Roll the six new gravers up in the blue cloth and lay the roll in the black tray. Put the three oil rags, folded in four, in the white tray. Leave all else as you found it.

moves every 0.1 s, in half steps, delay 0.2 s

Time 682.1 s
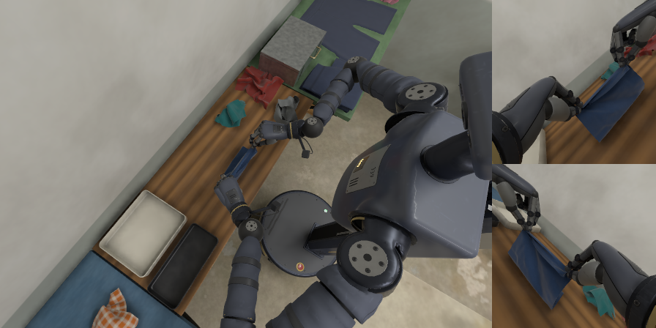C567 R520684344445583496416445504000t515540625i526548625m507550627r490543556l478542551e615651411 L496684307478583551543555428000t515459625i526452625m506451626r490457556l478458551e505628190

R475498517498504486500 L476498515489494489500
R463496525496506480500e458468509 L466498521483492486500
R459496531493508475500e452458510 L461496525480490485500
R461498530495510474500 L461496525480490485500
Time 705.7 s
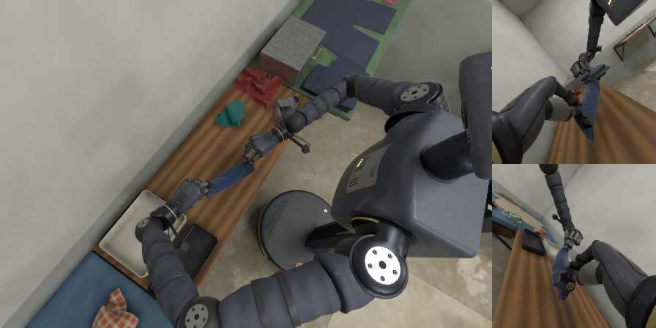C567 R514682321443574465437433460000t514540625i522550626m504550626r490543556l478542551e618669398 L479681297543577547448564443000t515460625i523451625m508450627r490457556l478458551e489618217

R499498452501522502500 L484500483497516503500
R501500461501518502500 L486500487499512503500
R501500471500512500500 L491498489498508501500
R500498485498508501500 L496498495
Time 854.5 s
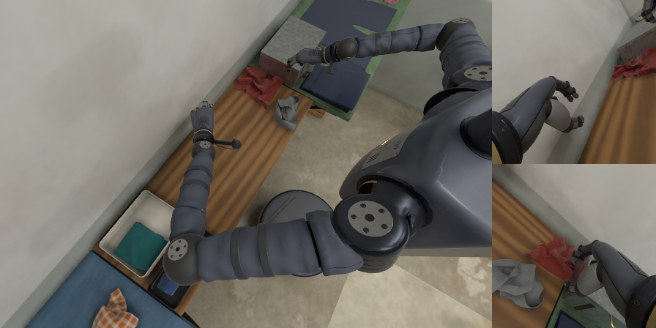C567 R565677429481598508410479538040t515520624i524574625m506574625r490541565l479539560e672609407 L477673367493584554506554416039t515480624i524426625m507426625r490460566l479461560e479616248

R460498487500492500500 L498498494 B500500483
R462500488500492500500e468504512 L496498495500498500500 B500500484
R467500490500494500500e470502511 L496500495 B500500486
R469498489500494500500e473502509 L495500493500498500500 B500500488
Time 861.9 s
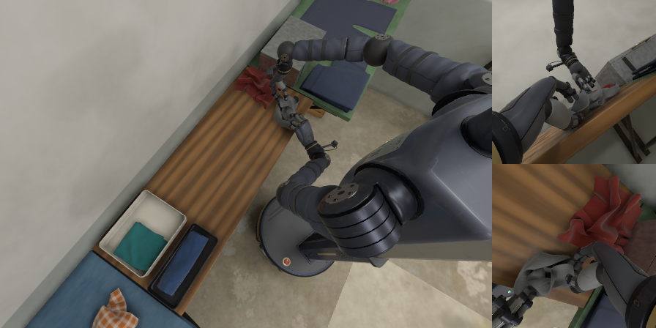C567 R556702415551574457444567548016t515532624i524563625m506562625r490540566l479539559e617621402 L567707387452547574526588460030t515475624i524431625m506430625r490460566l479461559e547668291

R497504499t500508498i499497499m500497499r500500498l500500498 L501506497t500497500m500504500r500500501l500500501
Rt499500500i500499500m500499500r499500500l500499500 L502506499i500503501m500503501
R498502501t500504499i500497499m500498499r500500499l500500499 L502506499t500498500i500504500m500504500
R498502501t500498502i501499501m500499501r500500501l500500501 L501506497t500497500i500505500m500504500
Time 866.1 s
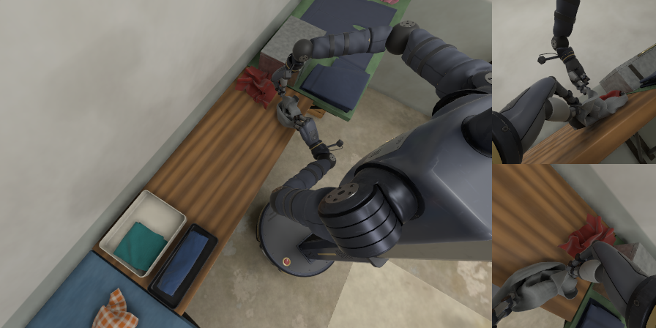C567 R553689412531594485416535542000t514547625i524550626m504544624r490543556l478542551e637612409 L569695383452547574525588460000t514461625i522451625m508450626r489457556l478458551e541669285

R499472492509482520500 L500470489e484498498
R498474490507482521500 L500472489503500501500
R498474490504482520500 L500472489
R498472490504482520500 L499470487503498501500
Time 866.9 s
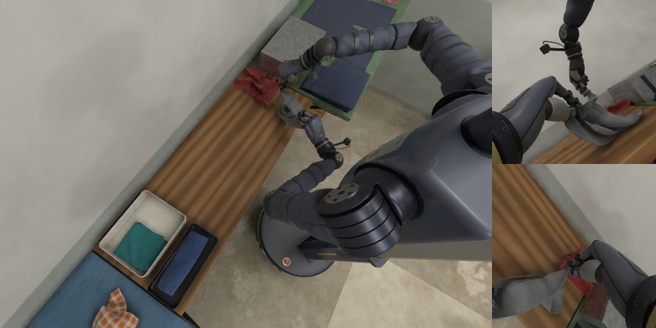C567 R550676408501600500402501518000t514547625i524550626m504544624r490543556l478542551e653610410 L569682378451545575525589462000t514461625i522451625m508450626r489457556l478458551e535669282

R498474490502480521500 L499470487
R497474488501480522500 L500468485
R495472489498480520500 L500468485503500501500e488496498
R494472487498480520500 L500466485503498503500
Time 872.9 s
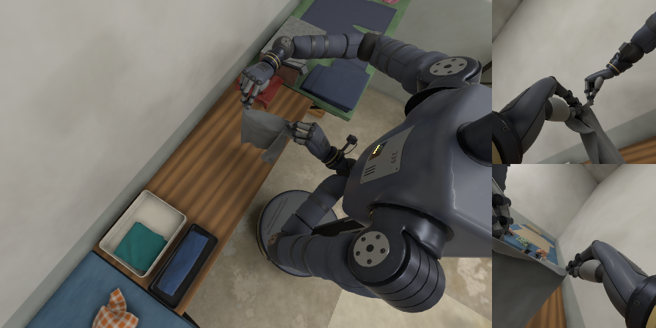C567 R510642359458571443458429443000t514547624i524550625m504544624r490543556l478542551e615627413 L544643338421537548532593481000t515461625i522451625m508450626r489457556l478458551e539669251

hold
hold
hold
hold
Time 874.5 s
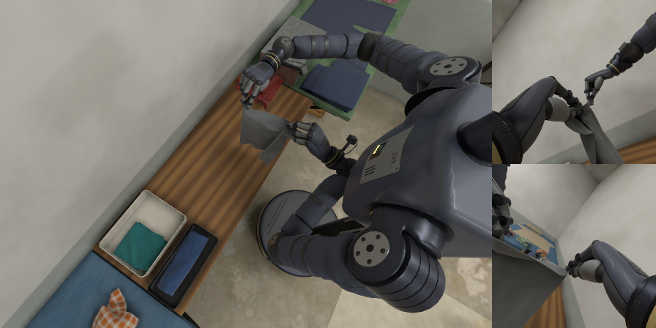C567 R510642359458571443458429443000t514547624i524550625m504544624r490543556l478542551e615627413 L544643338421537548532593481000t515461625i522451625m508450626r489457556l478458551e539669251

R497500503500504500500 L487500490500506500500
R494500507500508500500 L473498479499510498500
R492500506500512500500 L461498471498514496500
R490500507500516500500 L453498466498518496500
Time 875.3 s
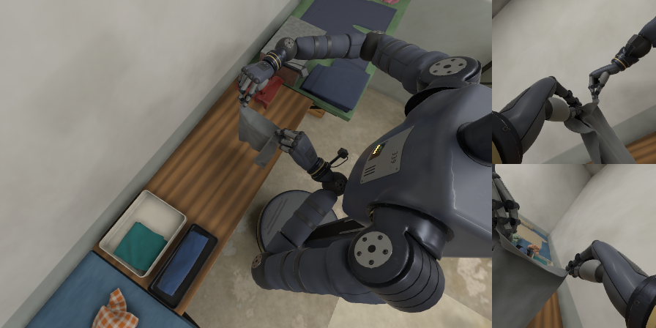C567 R507642362451571449451429449000t514547624i524550625m504544624r490543556l478542551e619626414 L531642330430541559531591473000t514461625i522451625m508450626r489457556l478458551e520659230

R491500510500520500500 L446498482496510495500
R492500512500520500500 L450498489496506495500
R494500511500520500500 L449498493496504495500
R494500511500520500500 L446498497496504495500
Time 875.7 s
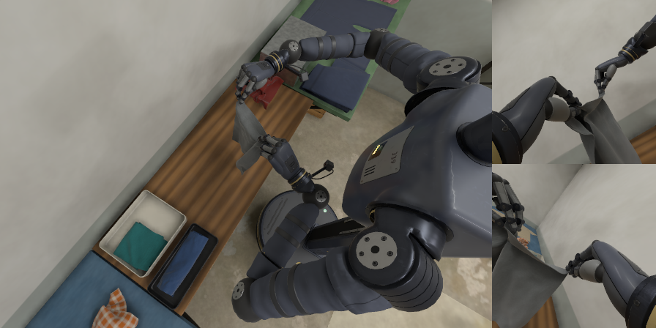C567 R505642365443571458443429458000t514547624i524550626m504544624r490543556l478542551e621624415 L519643325438545564531589468000t514461625i522451625m508450626r489457556l478458551e511648218

R494500511501520502500 L445498498496504495500
R493500509501520502500 L444500500494504496500e475454476
R493498509500520500500 L443500505494504496500e475456482
R495498509500522500500 L445498508493504494500e479462487
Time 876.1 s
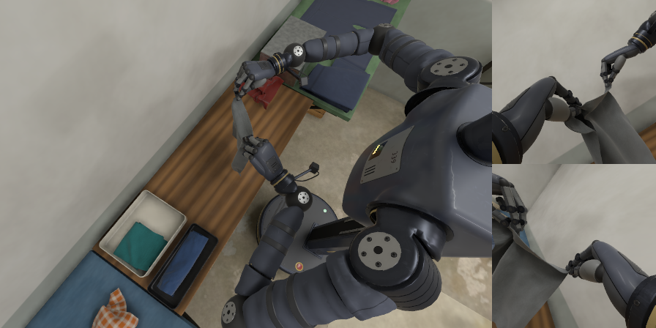C567 R503643368437570467438429467000t514548624i524550626m504544624r490543556l478542551e623620416 L507642325442549564534587464000t514461625i522451625m508450626r489457556l478458551e506638212

R496500511500522500500 L446498512493502494500e482468493
R497500512500520500500 L447498514494500496500e483474501
R497502508500522500500 L447500518493498494500e482480510
R497504508502524499500 L447500523492494492500
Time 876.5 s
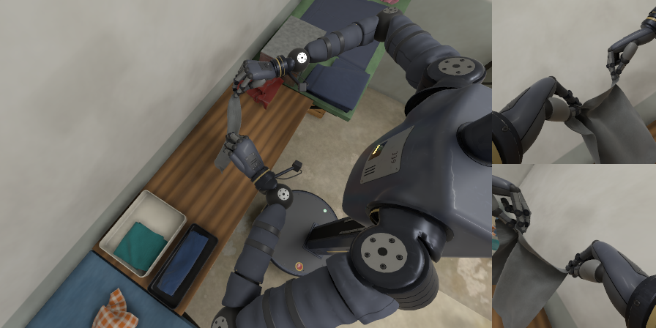C567 R501642370433570477433429477000t514548624i524551626m504544624r490543556l478542551e620607420 L495642327445555563536584459000t514461625i522451625m508450626r489457556l478458551e501631210

R495504509502524499500 L445500528492490492500
R497504508500522500500 L445502530493490494500
R499506507500518500500 L456504523493490494500
R500504504500514500500 L470502517496492495500e487492525
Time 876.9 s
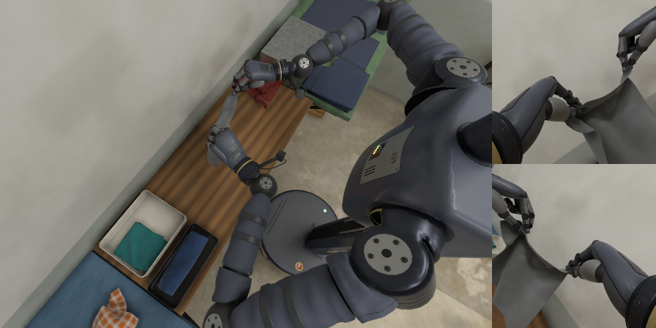C567 R501643373430570490430429489000t514548624i524551626m504544624r490543556l478542551e616602420 L483643332445561557543579456000t514461625i522451625m508450626r489457556l478458551e498629216

L484500509497494499500e491494515
hold
hold
hold
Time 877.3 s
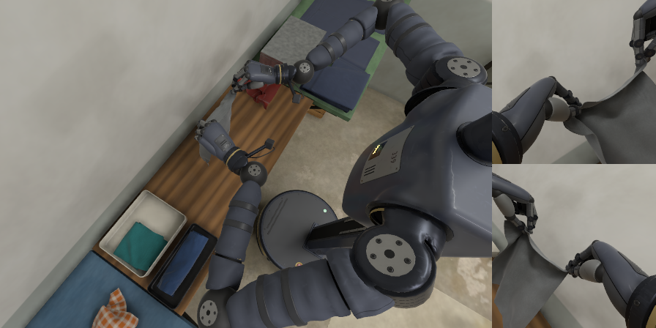C567 R500644374429570495430429495000t514548624i524551626m504544624r490543556l478542551e615602420 L477644335444564552547577456000t514461625i522451625m508450626r489457556l478458551e496629220

hold
hold
hold
hold
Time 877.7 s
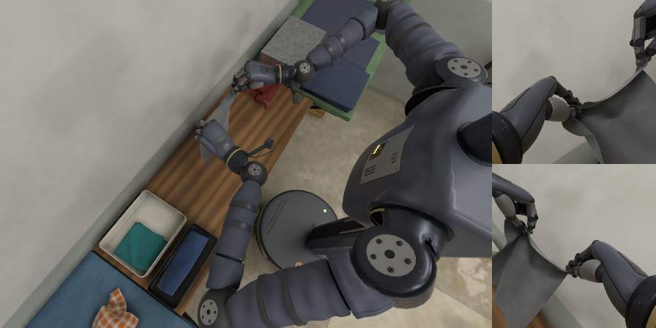C567 R500644374429570495430429495000t514548624i524551626m504544624r490543556l478542551e615602420 L477644335444564552547577456000t514461625i522451625m508450626r489457556l478458551e496629220

hold
hold
hold
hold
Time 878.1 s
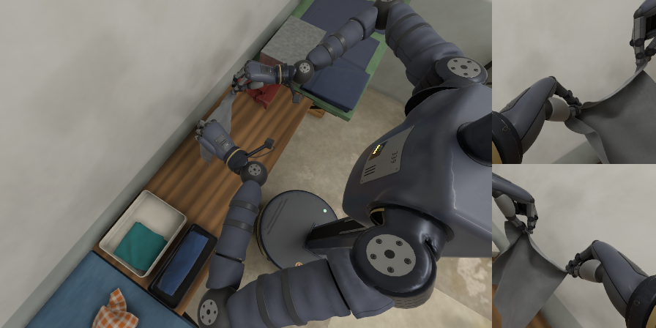C567 R500644374429570495430429495000t514548624i524551626m504544624r490543556l478542551e615602420 L477644335444564552547577456000t514461625i522451625m508450626r489457556l478458551e496629220

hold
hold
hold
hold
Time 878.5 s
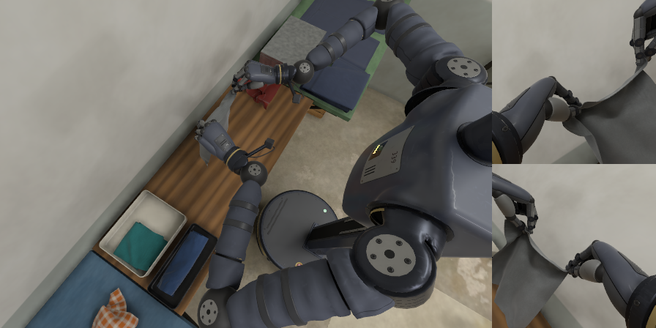C567 R500644374429570495430429495000t514548624i524551626m504544624r490543556l478542551e615602420 L477644335444564552547577456000t514461625i522451625m508450626r489457556l478458551e496629220

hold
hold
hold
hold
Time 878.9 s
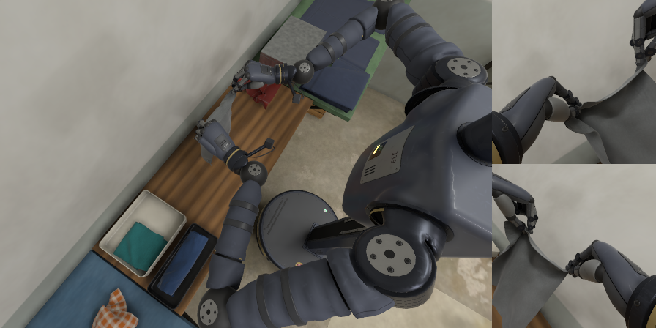C567 R500644374429570495430429495000t514548624i524551626m504544624r490543556l478542551e615602420 L477644335444564552547577456000t514461625i522451625m508450626r489457556l478458551e496629220

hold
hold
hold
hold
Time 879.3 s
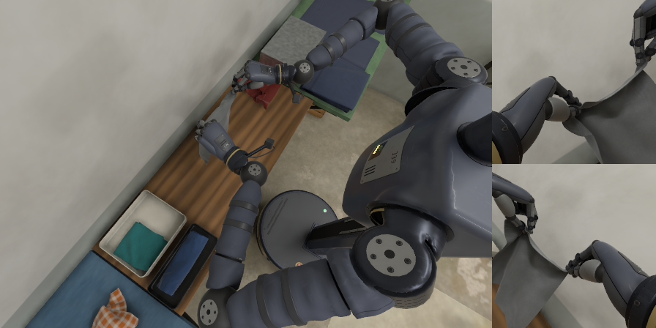C567 R500644374429570495430429495000t514548624i524551626m504544624r490543556l478542551e615602420 L477644335444564552547577456000t514461625i522451625m508450626r489457556l478458551e496629220

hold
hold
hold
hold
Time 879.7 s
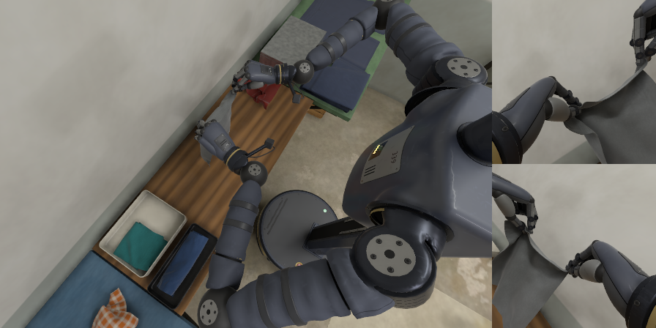C567 R500644374429570495430429495000t514548624i524551626m504544624r490543556l478542551e615602420 L477644335444564552547577456000t514461625i522451625m508450626r489457556l478458551e496629220

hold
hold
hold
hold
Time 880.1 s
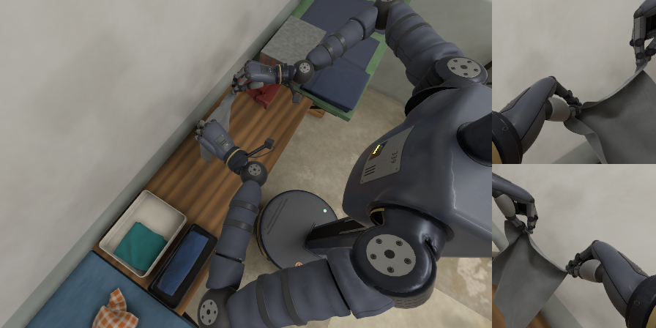C567 R500644374429570495430429495000t514548624i524551626m504544624r490543556l478542551e615602420 L477644335444564552547577456000t514461625i522451625m508450626r489457556l478458551e496629220

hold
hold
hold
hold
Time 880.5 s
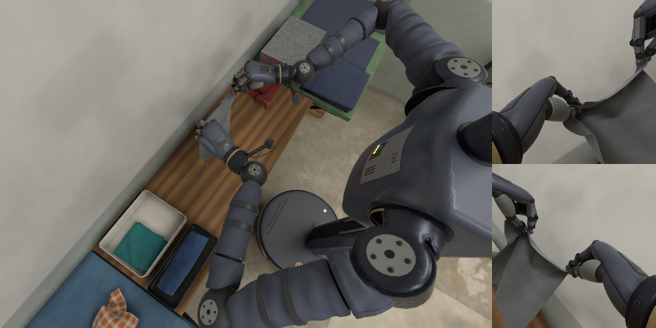C567 R500644374429570495430429495000t514548624i524551626m504544624r490543556l478542551e615602420 L477644335444564552547577456000t514461625i522451625m508450626r489457556l478458551e496629220

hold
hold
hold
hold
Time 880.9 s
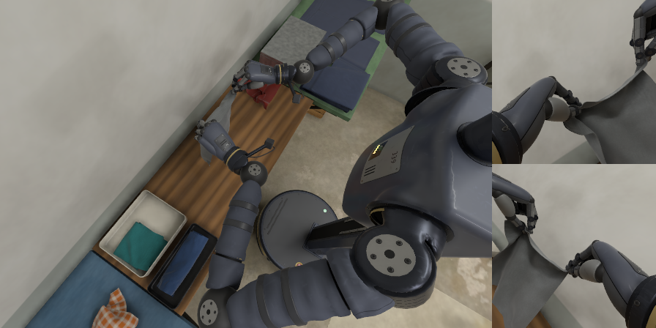C567 R500644374429570495430429495000t514548624i524551626m504544624r490543556l478542551e615602420 L477644335444564552547577456000t514461625i522451625m508450626r489457556l478458551e496629220

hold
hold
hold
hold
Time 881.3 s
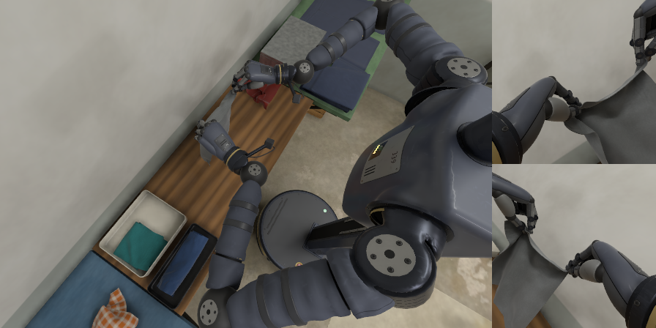C567 R500644374429570495430429495000t514548624i524551626m504544624r490543556l478542551e615602420 L477644335444564552547577456000t514461625i522451625m508450626r489457556l478458551e496629220

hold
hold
R501500497 L499500498499502498500
R509500492501504502500 L497500499499508498500
R518502481500508504500 L495500498500514500500
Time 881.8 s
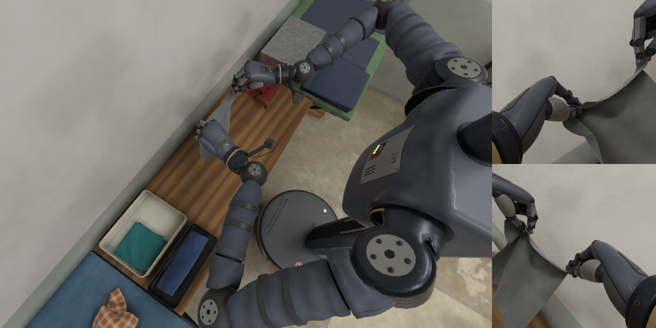C567 R500644374429570495430429495000t514548624i524551626m504544624r490543556l478542551e615602420 L477644335444564552547577456000t514461625i522451625m508450626r489457556l478458551e496628219

R525502472499510507500 L494502496500520500500
R531502465499510509500 L493500494499524498500
R535504461500512511500 L493500494499528498500
R538504456501514513500 L494502496497532499500
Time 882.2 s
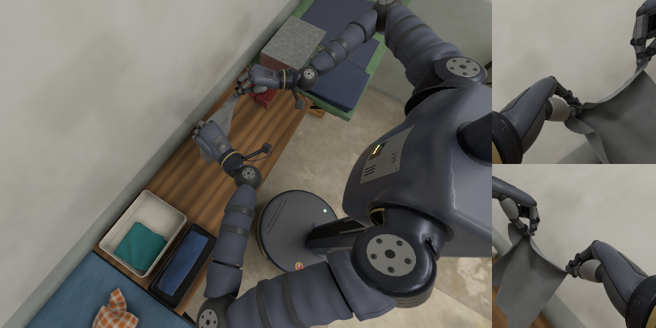C567 R505644369426567499433426500000t514548624i525551626m504544624r490543556l478542551e615606420 L476644335451565559541576450000t514461625i522451625m508450626r489457556l478458551e496624213

R539504453501514513500 L494502496497532499500
R538506451502514510500 L494502496499532498500
R534506453502512510500 L494502496499532498500
R532504454502512510500 L497504497497530499500
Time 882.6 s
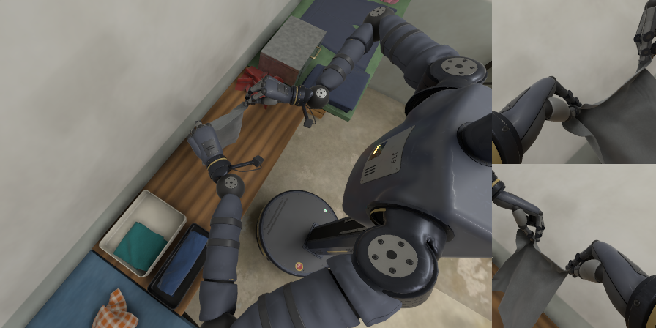C567 R513644360421560508440420506000t514548624i525551626m504544624r490543556l478542551e612615417 L475644334467566567529575441000t514461625i522451625m508450627r489457556l478458551e497620207

R532504454502512510500 L499502498497530499500
R530506452502512510500e465554469 L502502499498528501500
R529506451502510510500e463552466 L506504499498526501500
R528506449502510510500i495485494e466556460 L510504498499526498500
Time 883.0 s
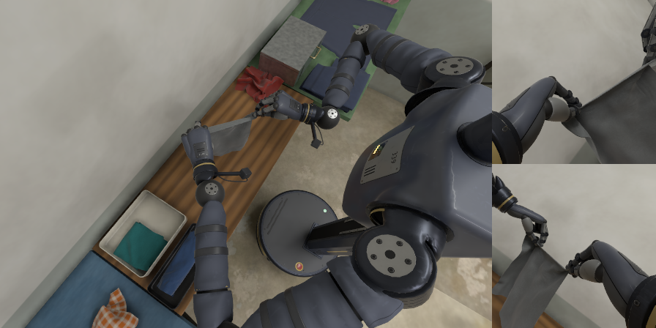C567 R520645350417554516447416510000t514548624i525552626m504544624r490543556l478542551e606627411 L475645334484567572515574434000t514461625i522451625m508450627r489457556l478458551e499621205

R527506447502510510500e466560451 L512502497500526500500
R527506445501510508500e468560446 L514502498498526501500e507522510
R524506444503510507500e477562440 L518504501498526501500e502518514
R522506445504510509500e498572434 L518504501498526501500
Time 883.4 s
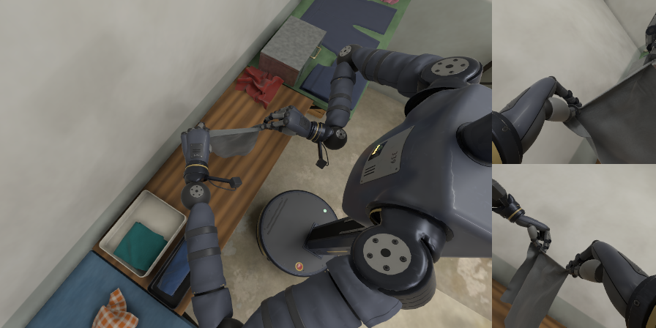C567 R527646338415548523454412513000t514548624i524552626m504544624r490543556l478542551e598639401 L479646333498568573501573432000t514461625i522452625m508449627r489457556l478458551e500626207

R518506446503512507500e511574430 L518504501500526500500
R517506449503512507500e514566426 L520504500500528500500
R514506446503512507500e512562421 L520504502498530501500
R511508443503516507500e512558412 L521504504498530501500
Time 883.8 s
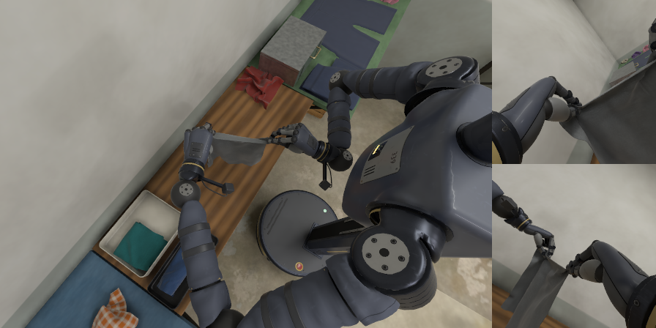C567 R531647327415542532460409514000t514548624i524552626m504544624r490543556l478542551e599655385 L483647333513569571487572432000t514461625i522452625m508449627r489457556l478458551e500628211

R508508442503518507500e514552407 L524506505498532501500
R507508445503516507500e517544408 L523506503498532501500
R504506455502514506500e523536423 L521506504498526501500
R503504466502510504500e524524440 L515504504498520501500
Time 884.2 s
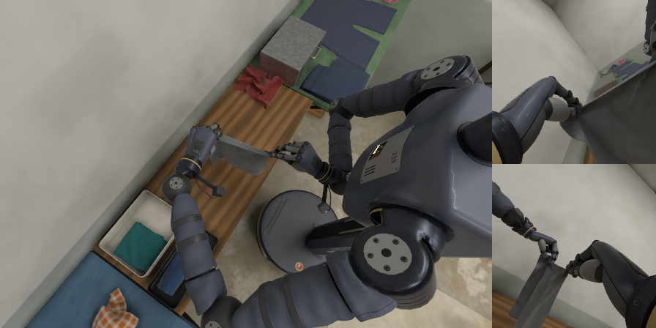C567 R533649315417536543468407517000t514549624i524552626m504544624r490543556l478542551e603667365 L489649333529570565471571436000t513461625i522452625m508449627r489457556l478458551e497629218

Re516512467 L508500503
R502502495
R502500499500500500500 L499500503500500500500
hold
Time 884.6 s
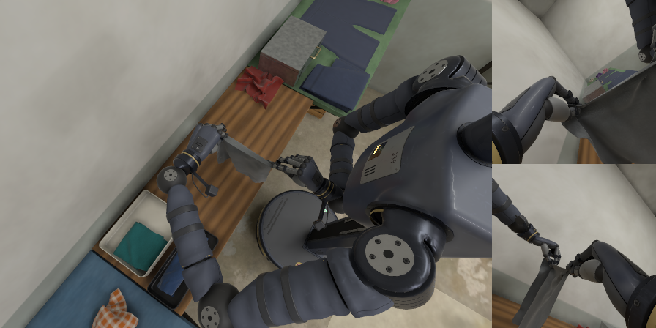C567 R534650309420534549471406518000t514549624i524552626m504544624r490543556l478542551e606670357 L492649334537571561463571440000t513461625i522452625m508449627r489457556l478458551e496629221

hold
hold
hold
hold
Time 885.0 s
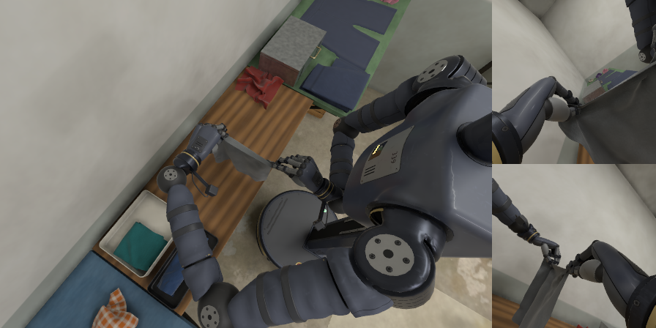C567 R534650309420534549471406517000t514549624i524552626m504544624r490543556l478542551e606670357 L492649334537571561463571440000t514461625i522452625m508449627r489457556l478458551e496629221

hold
hold
hold
hold
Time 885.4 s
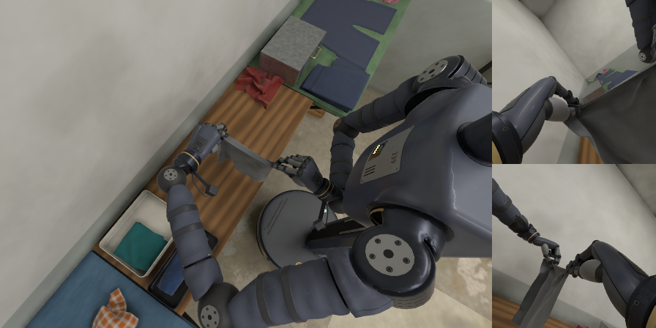C567 R534650309420534549471406518000t514549624i524552626m504544624r490543556l478542551e606670357 L492649334537571561463571440000t514461625i522452625m508449627r489457556l478458551e496629221

hold
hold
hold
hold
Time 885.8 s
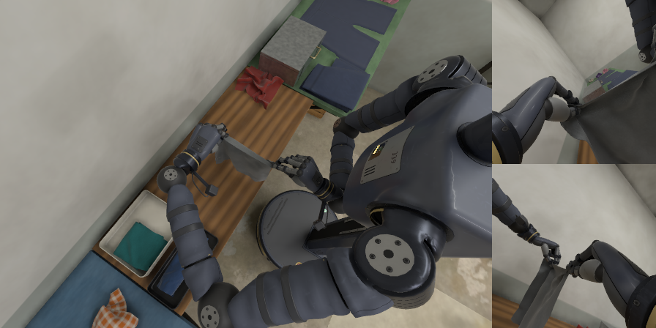C567 R534650309420534549471406518000t514549624i524552626m504544624r490543556l478542551e606670357 L492649334537571561463571440000t514461625i522452625m508449627r489457556l478458551e496629221

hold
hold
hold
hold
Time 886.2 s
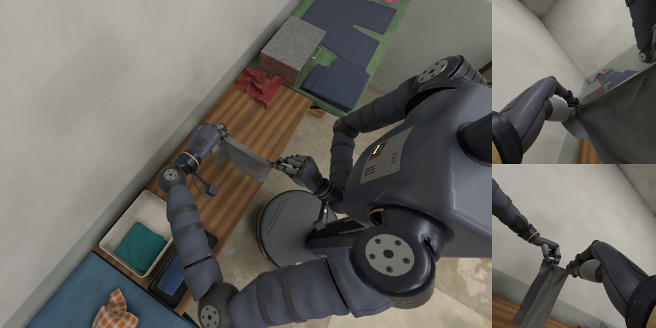C567 R534650309420534549471406518000t514549624i524552626m504544624r490543556l478542551e606670357 L492649334537571561463571440000t514461625i522452625m508449627r489457556l478458551e496629221

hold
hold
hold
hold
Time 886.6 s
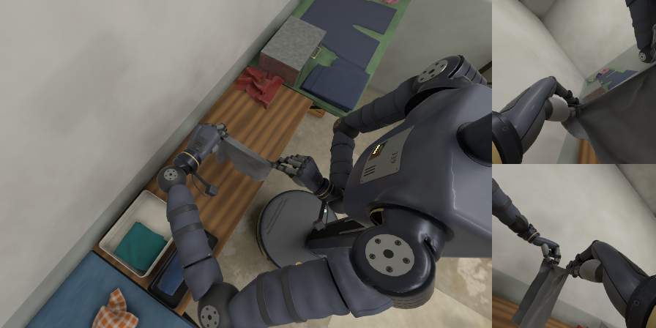C567 R534650309420534549471406518000t514549624i524552626m504544624r490543556l478542551e606670357 L492649334537571561463571440000t514461625i522452625m508449627r489457556l478458551e496629221

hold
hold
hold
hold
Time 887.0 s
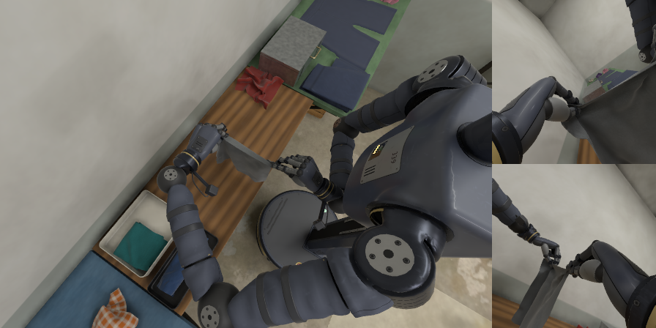C567 R534650309420534549471406518000t514549624i524552626m504544624r490543556l478542551e606670357 L492649334537571561463571440000t514461625i522452625m508449627r489457556l478458551e496629221

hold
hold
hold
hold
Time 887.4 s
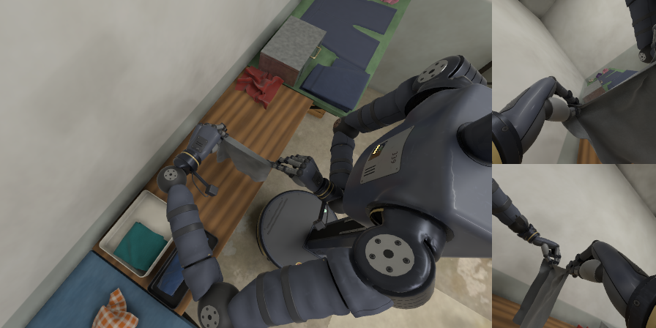C567 R534650309420534549471406518000t514549624i524552626m504544624r490543556l478542551e606670357 L492649334537571561463571440000t514461625i522452625m508449627r489457556l478458551e496629221

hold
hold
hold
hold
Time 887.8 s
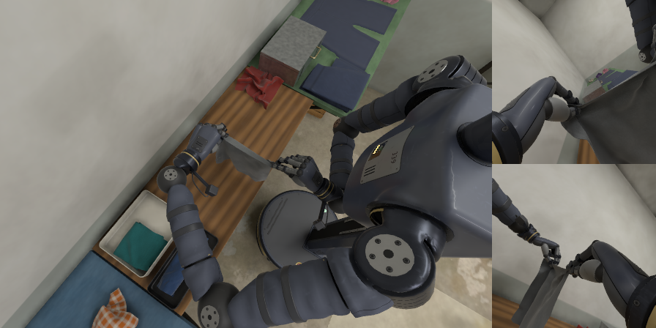C567 R534650309420534549471406518000t514549624i524552626m504544624r490543556l478542551e606670357 L492649334537571561463571440000t514461625i522452625m508449627r489457556l478458551e496629221

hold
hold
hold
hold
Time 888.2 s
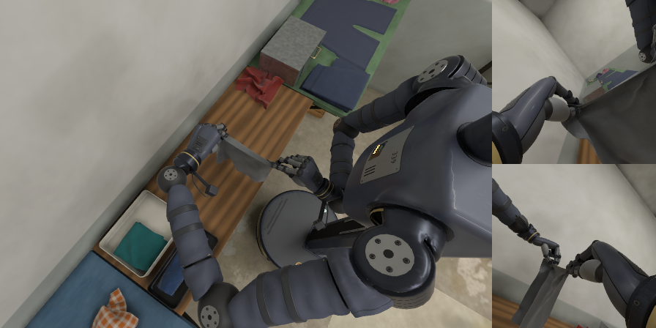C567 R534650309420534549471406518000t514549624i524552626m504544624r490543556l478542551e606670357 L492649334537571561463571440000t514461625i522452625m508449627r489457556l478458551e496629221

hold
R508508494e512504493 L507512495
R514518487e527508486 L513524490
R516524487e538512482 L517530488
